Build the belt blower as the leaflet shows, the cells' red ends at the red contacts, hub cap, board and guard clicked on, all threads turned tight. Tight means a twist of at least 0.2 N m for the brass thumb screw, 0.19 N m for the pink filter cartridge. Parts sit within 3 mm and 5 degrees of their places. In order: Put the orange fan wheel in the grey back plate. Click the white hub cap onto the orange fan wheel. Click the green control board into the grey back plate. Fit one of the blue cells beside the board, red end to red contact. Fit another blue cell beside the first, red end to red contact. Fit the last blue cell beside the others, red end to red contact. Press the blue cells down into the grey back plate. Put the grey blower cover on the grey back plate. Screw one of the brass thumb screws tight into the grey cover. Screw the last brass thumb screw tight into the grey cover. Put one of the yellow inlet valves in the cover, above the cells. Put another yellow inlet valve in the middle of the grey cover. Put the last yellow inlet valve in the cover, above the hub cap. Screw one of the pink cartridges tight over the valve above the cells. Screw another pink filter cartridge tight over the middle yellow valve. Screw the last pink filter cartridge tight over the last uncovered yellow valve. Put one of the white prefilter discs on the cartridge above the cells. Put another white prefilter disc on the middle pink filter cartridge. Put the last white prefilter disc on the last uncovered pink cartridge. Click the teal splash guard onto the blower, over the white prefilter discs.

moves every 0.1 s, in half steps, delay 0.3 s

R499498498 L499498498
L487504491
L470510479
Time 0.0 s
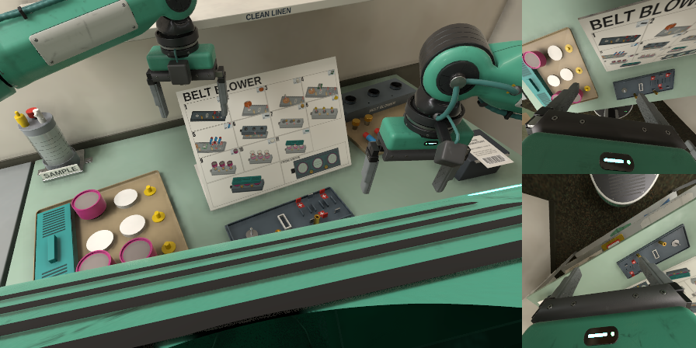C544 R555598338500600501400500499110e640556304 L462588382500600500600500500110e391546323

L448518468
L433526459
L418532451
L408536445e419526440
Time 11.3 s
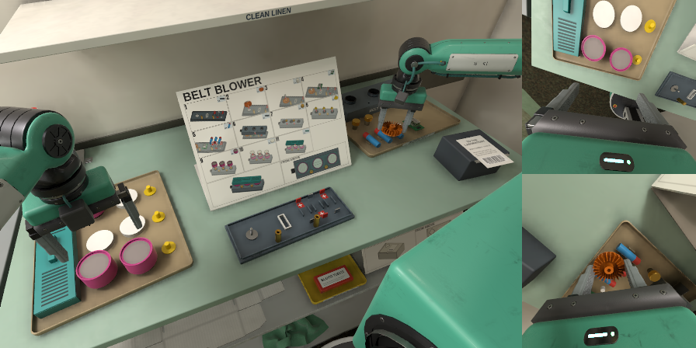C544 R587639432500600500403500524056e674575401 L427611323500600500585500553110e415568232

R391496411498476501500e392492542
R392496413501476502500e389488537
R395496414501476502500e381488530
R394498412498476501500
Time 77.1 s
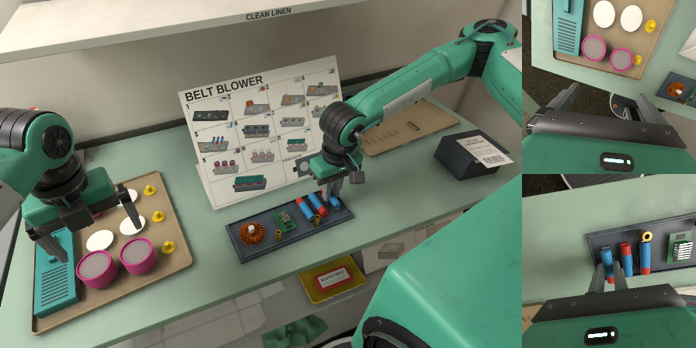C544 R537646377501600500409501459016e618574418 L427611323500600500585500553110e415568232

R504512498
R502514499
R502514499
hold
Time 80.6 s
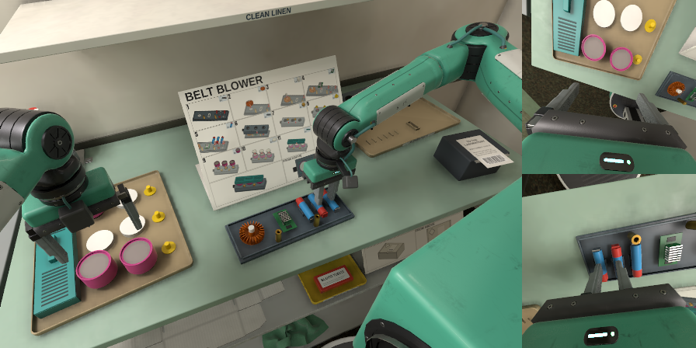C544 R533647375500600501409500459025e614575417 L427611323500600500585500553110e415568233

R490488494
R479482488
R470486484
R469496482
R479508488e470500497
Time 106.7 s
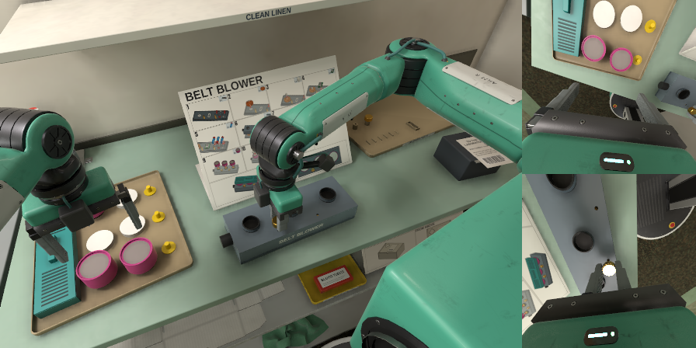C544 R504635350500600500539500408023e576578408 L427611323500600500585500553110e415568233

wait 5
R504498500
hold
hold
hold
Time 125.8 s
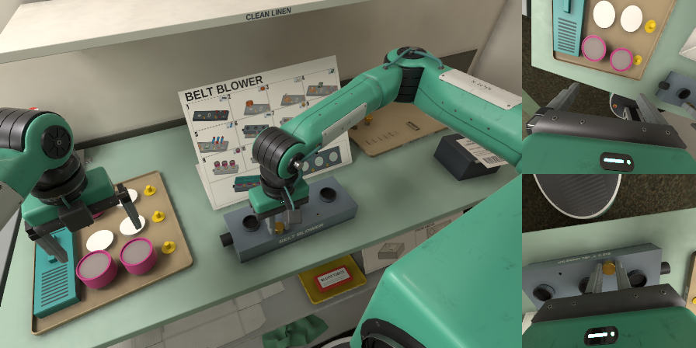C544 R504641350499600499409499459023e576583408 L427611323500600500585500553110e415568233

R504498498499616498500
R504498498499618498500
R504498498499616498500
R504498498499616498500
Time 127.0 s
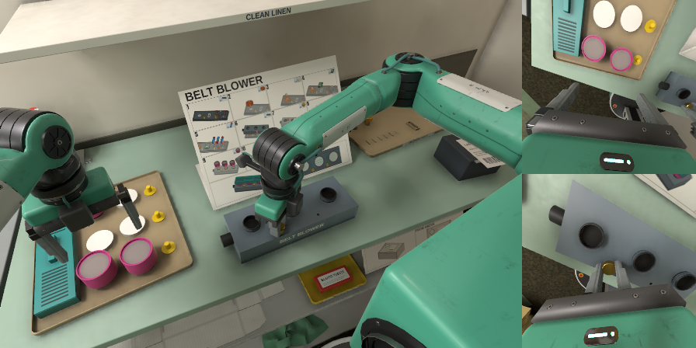C544 R504641350499600501558500582023e576586408 L427611323500600500585500553110e415568233

R502498499500616500500
R502498499500616500500
R504498498499608498500
R504498498499568498500
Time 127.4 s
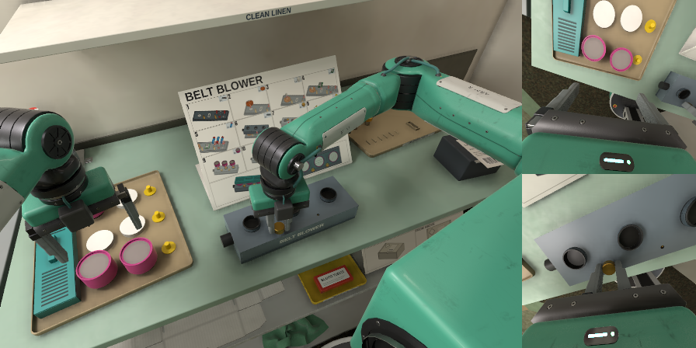C544 R504641350500600500597500522023e576588408 L427611323500600500585500553110e415568232

R504498498499528498500
hold
hold
R502498499500452500511
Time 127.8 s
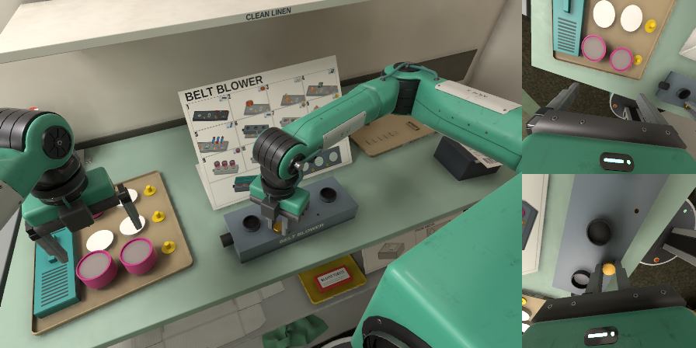C544 R504641350499600500584501445023e577591408 L427611323500600500585500553110e415568232

R502498499500406500500
R504498498500388500500
R504498498500386500500
R502498499500384500500
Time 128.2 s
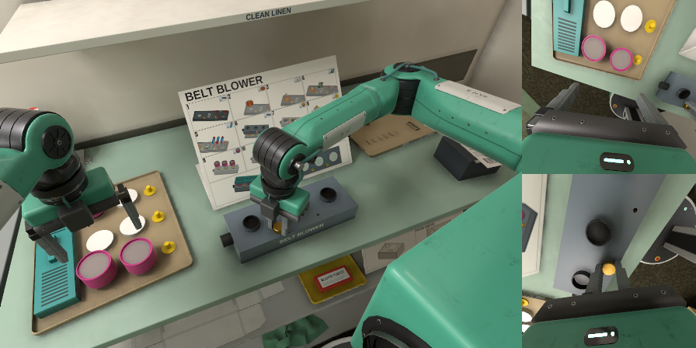C544 R504641350499600500588501453031e577591408 L427611323500600500585500553110e415568232

R502500499500386500500
R503500501500386500500
R503498501498386501500
R502498499499384503500
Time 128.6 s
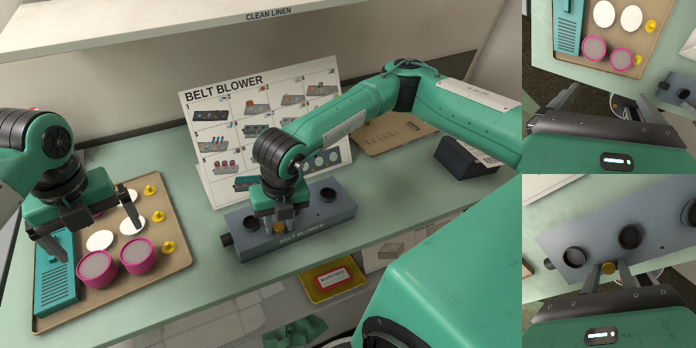C544 R504641350500600500594500533034e576589408 L427611323500600500585500553110e415568232

R502498499499384503500
R502498499501386502500
R503498501501386502500
R504498498500386500500
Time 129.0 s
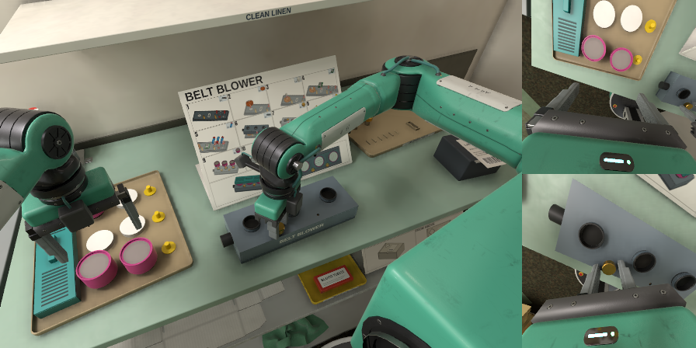C544 R504641350500600500548500588034e576587408 L427611323500600500585500553110e415568232

R504498498500384500500
R502498499500384500500
R503498501498386501500
R502498499498384501500
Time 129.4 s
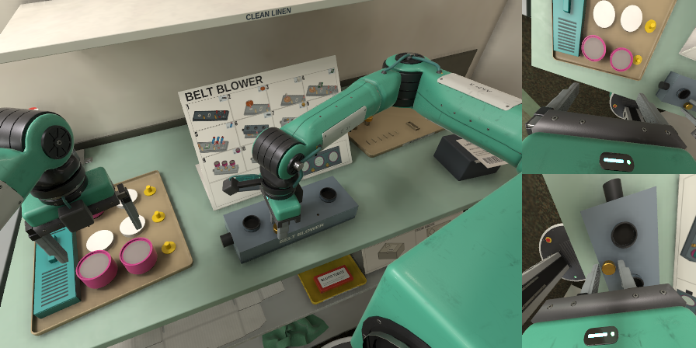C544 R504641350500600500458500591034e576586408 L427611323500600500585500553110e415568232

R502498499501386502500
R502498499501384502500
R504498498499386503500
R504498500498386501500
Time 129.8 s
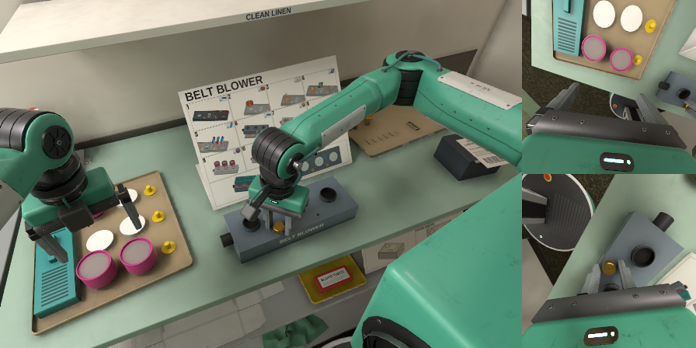C544 R504641350500600499405500530034e576585408 L427611323500600500585500553110e415568232

R503500501500386500500
R502500499501384502500
R502498499501384502500
R503498501500384500500
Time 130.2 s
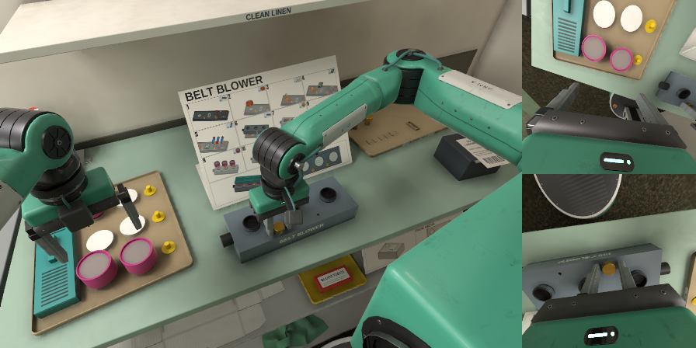C544 R504641350499600500409499459034e576584408 L427611323500600500585500553110e415568232

R502498499500386500500
R504498498500384500500
R504498498501394502500
R504498498501430502500
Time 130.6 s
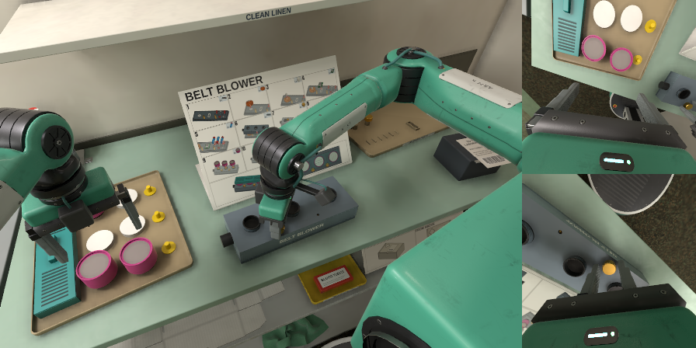C544 R504641350500600500479500402034e576583408 L427611323500600500585500553110e415568232

R502498499500474500500
hold
hold
R504500500500546500466
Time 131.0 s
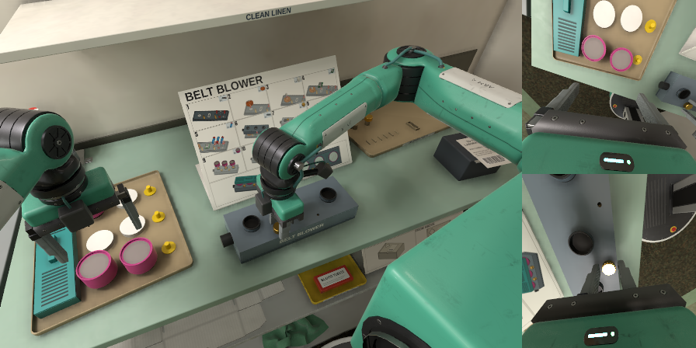C544 R504641350499600500548500412034e576582408 L427611323500600500585500553110e415568232

R504500500500594500500
R502498499500616500500e500500500
R502498499500616500500
R502498499500614500500
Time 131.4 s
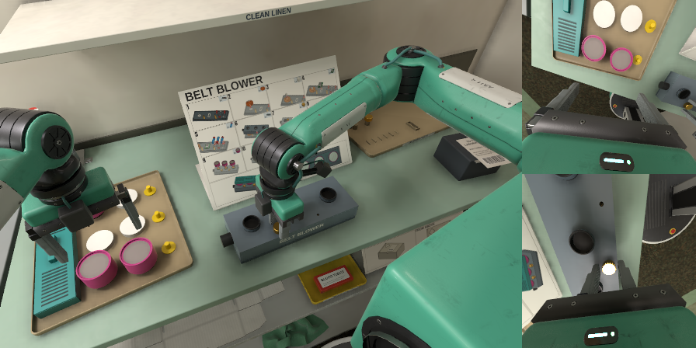C544 R504641350500600500540500408030e576582408 L427611323500600500585500553110e415568232

R502498499500614500500
R502498499500616500500
R503498501499616498500
R503498501499614498500
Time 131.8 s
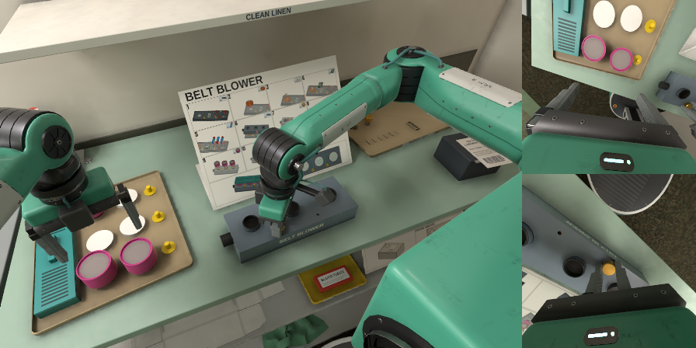C544 R504641350500600500469500405023e576583408 L427611323500600500585500553110e415567232

R503498501500616500500
R504498498500616500500e500502500
R504498498502616499500
R504498498502614499500
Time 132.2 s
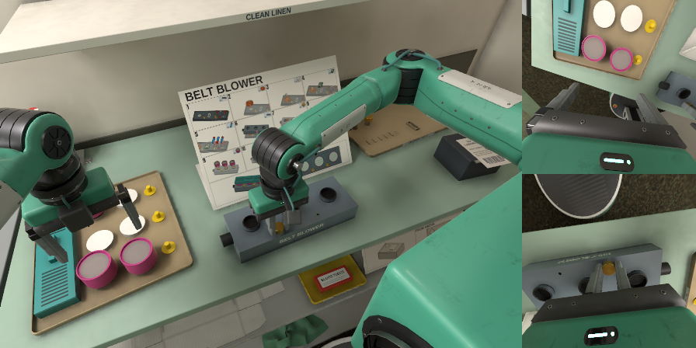C544 R504641350500600500409500459022e576584408 L427611323500600500585500553110e415567232

R504498498499614498500
R504498498499616498500
R504498498499616498500
R504498498499616498500
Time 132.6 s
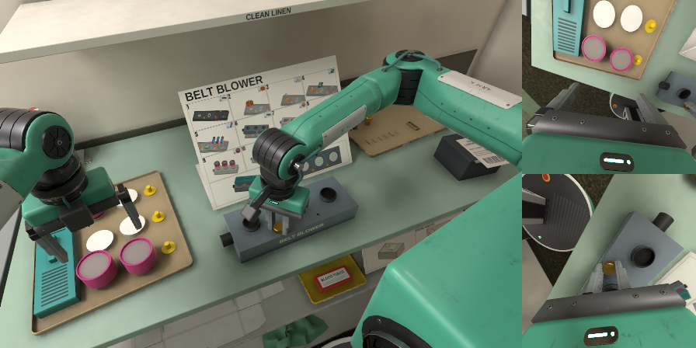C544 R504641350499600500413499549022e576584408 L427611323500600500585500553110e415567232

R504498498499616498500
R504498498499614498500
R502498499498616501500e500502500
R502498499498616501500
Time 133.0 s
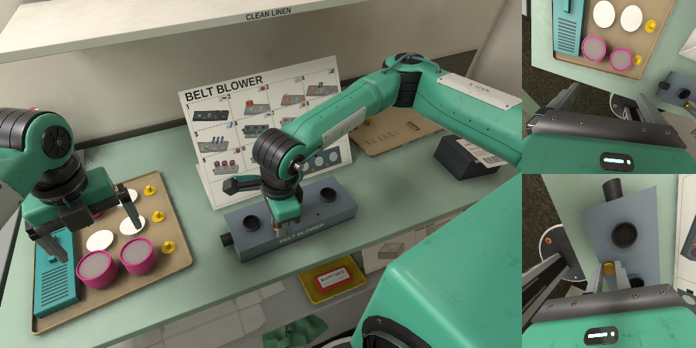C544 R504641350499600500469499595022e576586408 L427611323500600500585500553110e415567232

R502498499500616500500
R504498498500616500500
R504498498500614500500
R502498499500614500500
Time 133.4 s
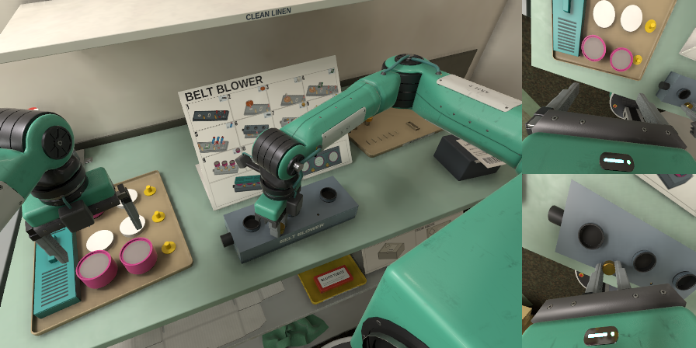C544 R504641350500600500558500581022e576587408 L427611323500600500585500553110e415568232

R502498499500616500500
R502498499500616500500
R502498499499608498500
R502498499499568498500
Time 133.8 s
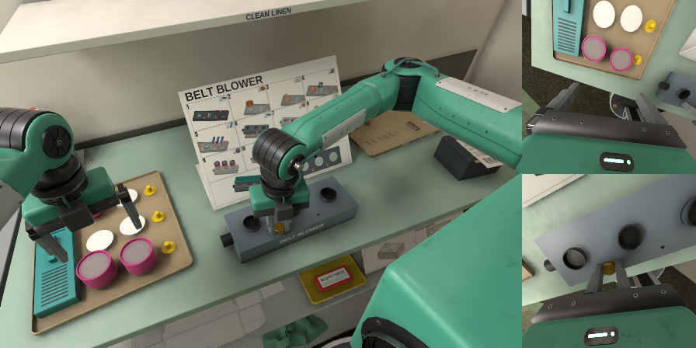C544 R504641350500600500599500511022e576589408 L427611323500600500585500553110e415568232

hold
R504498498500504500500
hold
hold
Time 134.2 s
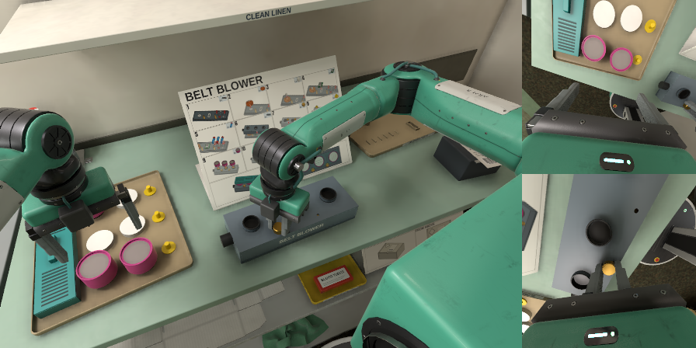C544 R504641350499600500583501444022e576590408 L427611323500600500585500553110e415568232

R502498499500452500511
R502498499500402500500
R502498499500378500500
R503498501498378501500
R503498501498378501500
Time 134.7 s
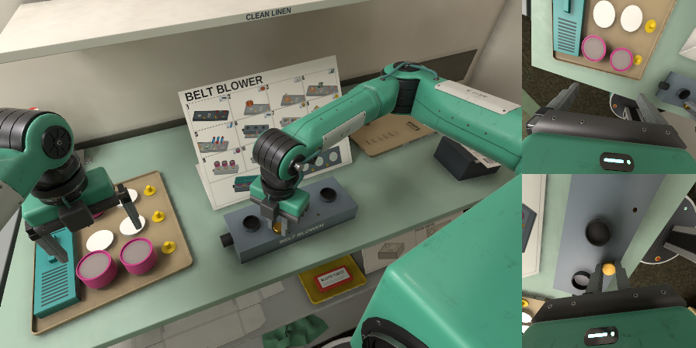C544 R504641350499600500588501453031e576590408 L427611323500600500585500553110e415568232

R504498500501378502500
R504498498501378502500
R502498499501378502500
R502498499500378500500
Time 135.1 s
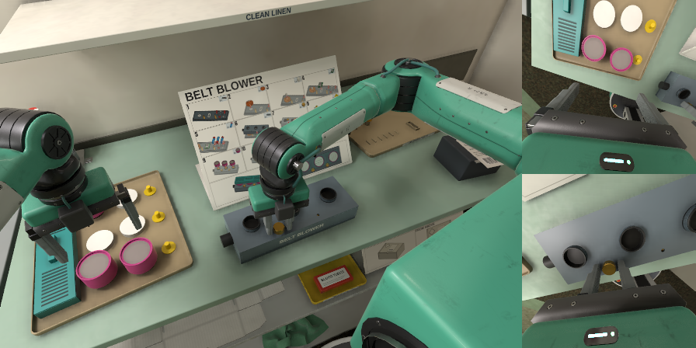C544 R504641350500600499592500538033e576588408 L427611323500600500585500553110e415568232

R502498499500378500500
R502500499498378501500
R502500499499380503500
R504498500499378503500
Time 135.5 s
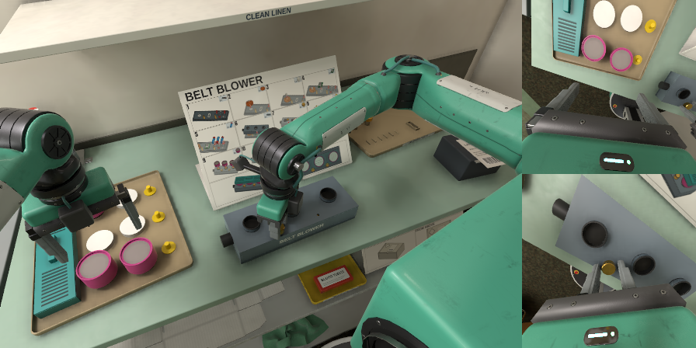C544 R504641350500600500540500592033e576587408 L427611323500600500585500553110e415568232

R504498500501378502500
R502498499500378500500
R502498499500378500500
R502498499500378500500
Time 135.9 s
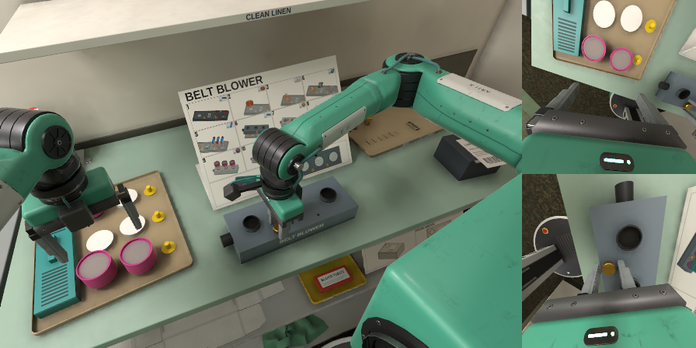C544 R504641350499600500454500589033e576586408 L427611323500600500585500553110e415568232

R502498499501386502500e497490499
R502498499499428503500
R502498499498472501500
hold
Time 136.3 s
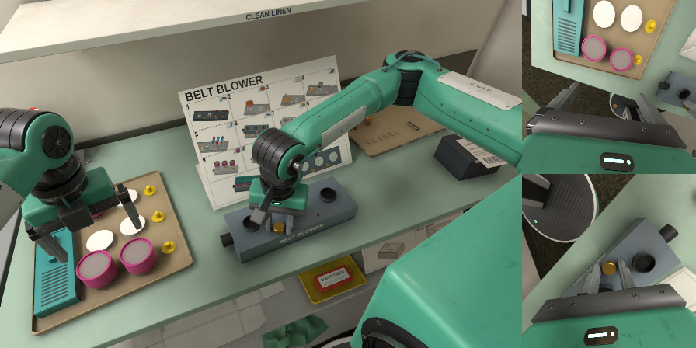C544 R504641350500600500402500521033e576585408 L427611323500600500585500553110e415568232

hold
R504498498500500500466
hold
hold
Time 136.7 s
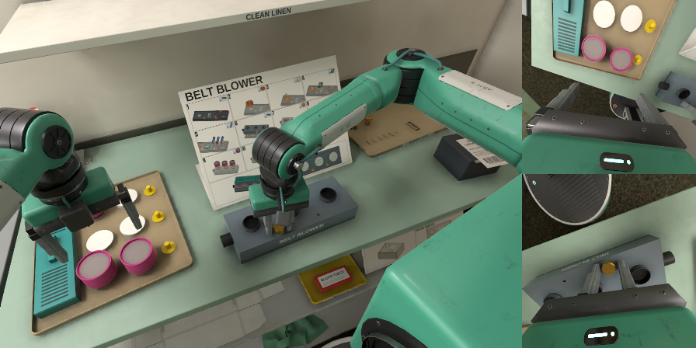C544 R504641350499600499403499477033e576584408 L427611323500600500585500553110e415568233

hold
hold
hold
R503500501500536500500
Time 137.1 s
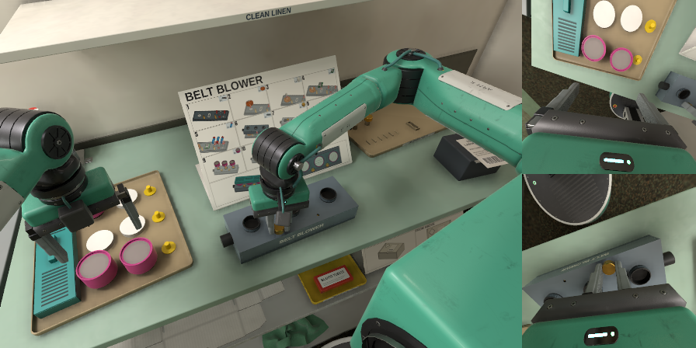C544 R504641350500600499403500477022e576584408 L427611323500600500585500553110e415568233

R503500501502572499500
R504502500502586499500
R503502501500588500500
R503502501500588500500
R503504501499590498500
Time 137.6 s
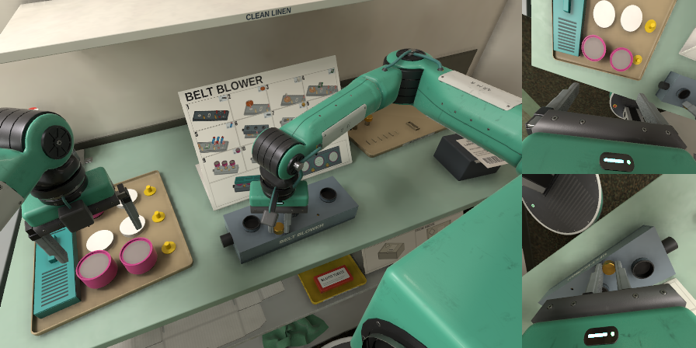C544 R504641350500600500400500502022e576584408 L427611323500600500585500553110e415568233

R503504501499588498500
R503504501499584498500
R503504501499568498500
R503504501499550498500
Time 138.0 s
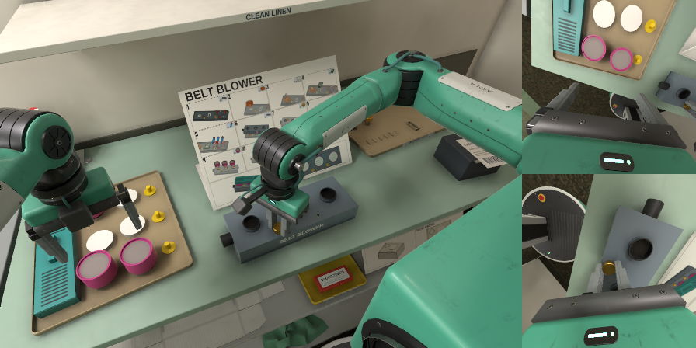C544 R504641350499600500426499567022e576585408 L427611323500600500585500553110e415568233

R503504501499542498500
R503504501499540498500
R503504501499538498500
R503504501499538498500
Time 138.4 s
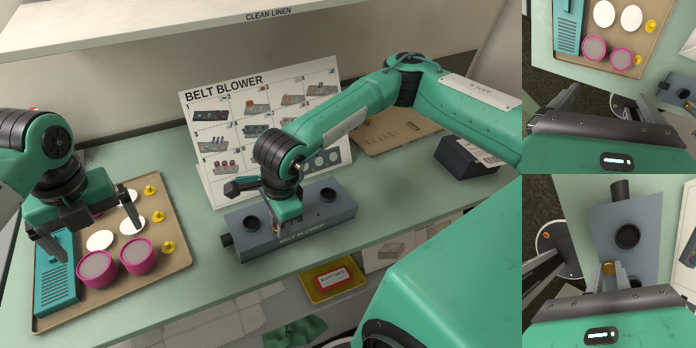C544 R504641350499600500463499593022e576586408 L427611323500600500585500553110e415568233

R503504501499538498500
R503504501500538500500
R503504501500538500500
R503504501500540500500
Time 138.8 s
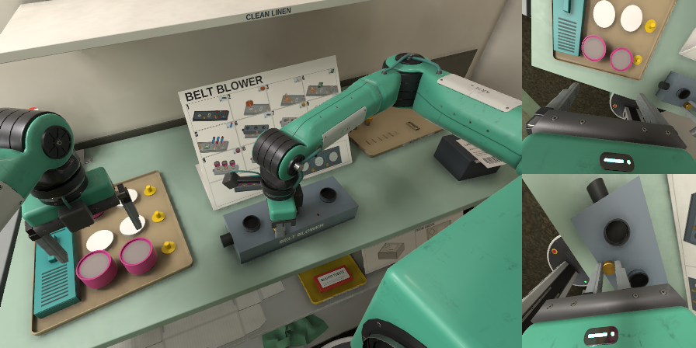C544 R504641350500600500491500600022e576586408 L427611323500600500585500553110e415568233

R503504501500540500500
R503504501500538500500
R503504501500538500500
R503504501500538500500
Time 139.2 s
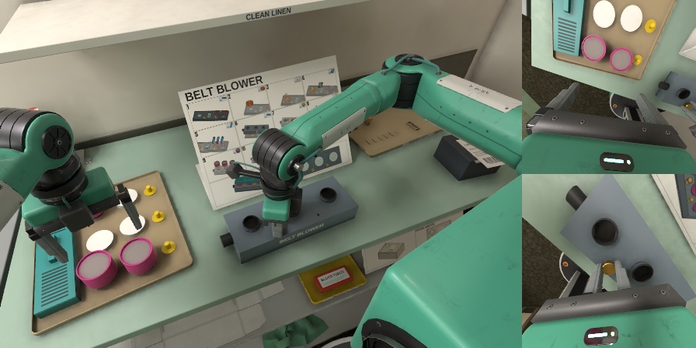C544 R504641350500600500516500599023e576587408 L427611323500600500585500553110e415568233

R503504501500538500500
R503504501500538500500
R503504501500528500500
R502498499500496500500
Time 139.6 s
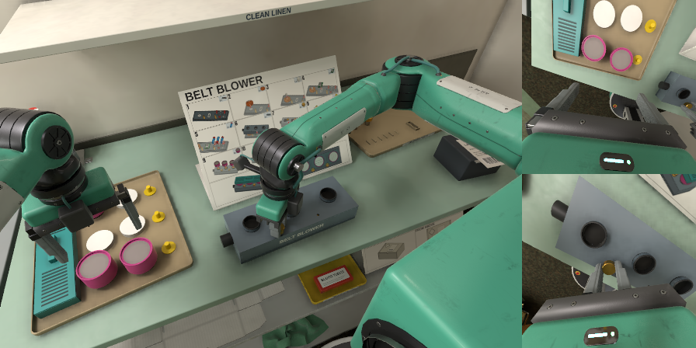C544 R504641350500600500545500589023e576587408 L427611323500600500585500553110e415568233

hold
hold
hold
hold
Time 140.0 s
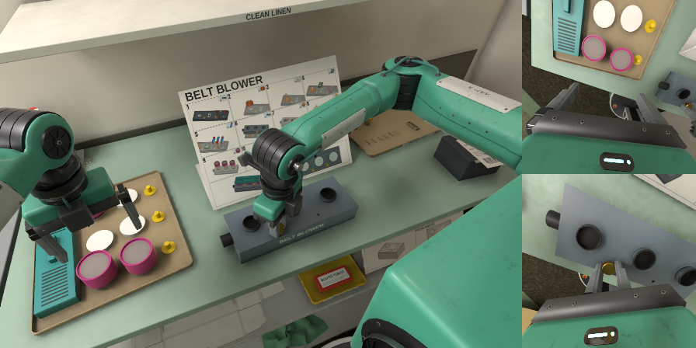C544 R504641350500600500554500584023e576588408 L427611323500600500585500553110e415568233

R502502499
R502504499
R502504499500506500500
R502506499500512500500
R502506499500518500500
R502506499500520500500
hold
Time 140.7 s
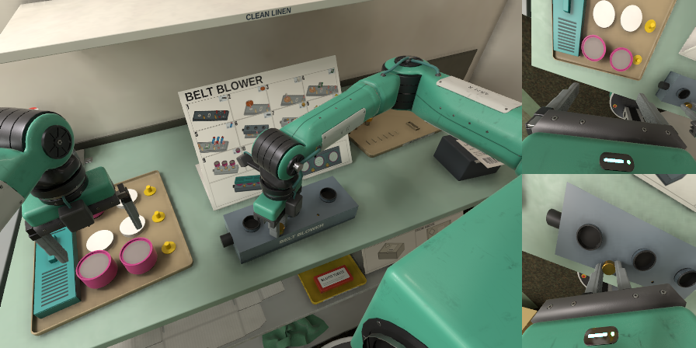C544 R504641350500600500555500584023e576587408 L427611323500600500585500553110e415568233

hold
hold
R502502499500504500511
R502500499
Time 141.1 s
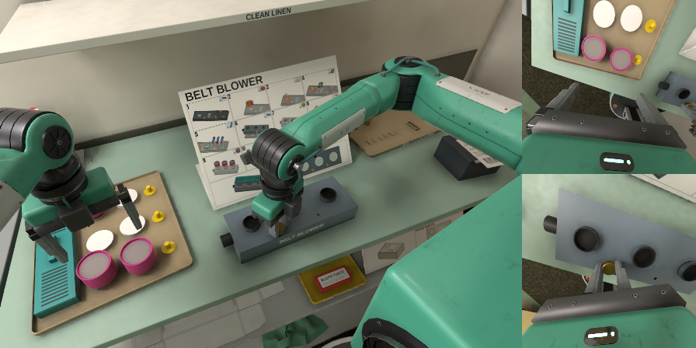C544 R504641350500600500562500578023e576588408 L427611323500600500585500553110e415568233

hold
R504496500
R504496500
hold
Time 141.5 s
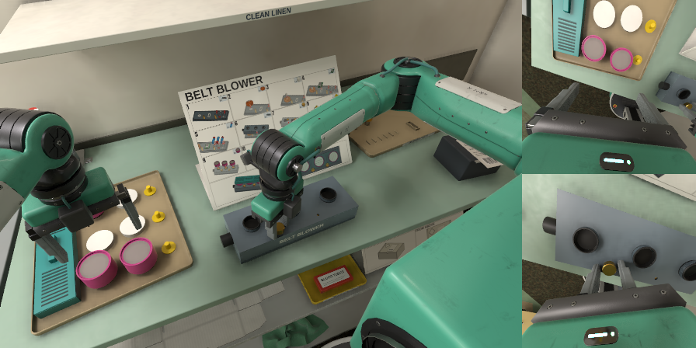C544 R504641350500600500563500578034e576588408 L427611323500600500585500553110e415568233

hold
hold
R513480496500496500510
R530462497500492500500
R560460513501482502500
